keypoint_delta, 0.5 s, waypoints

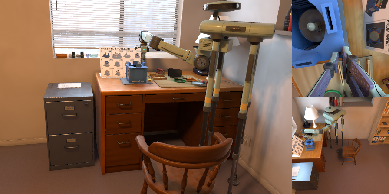R -7 412 2311, 0 100 0, -7 0 100, 8. Base. Camera 576, 1 31 95, 100 -5 0

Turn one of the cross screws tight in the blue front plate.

R496501494480500519519500481 B500500500
